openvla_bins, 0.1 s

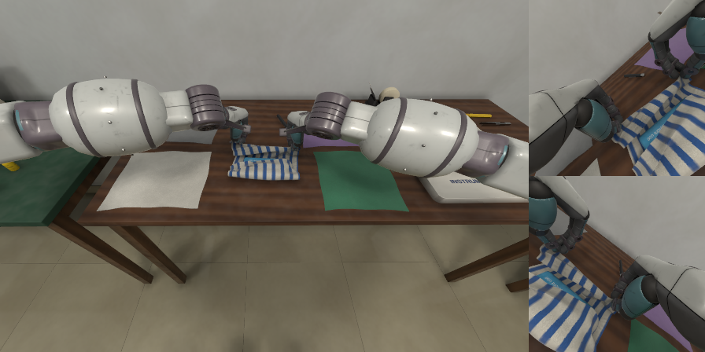R 101 -107 693, -2 53 84, -13 -84 53, 0, tips 22 51 151, 30 70 154, 6 68 152. L -86 -122 703, 0 54 84, -25 82 -52, 0, tips 21 -57 149, 29 -69 153, 6 -68 153. Base. Head 0 49. Camera 1323, 0 -66 -75

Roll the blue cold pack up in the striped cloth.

127 133 124 133 128 128 0 128 128 128 128 128 128 128 128 128 128 133 123 133 128 128 0 128 128 128 128 128 128 128 128 128 128 128 128 128 128
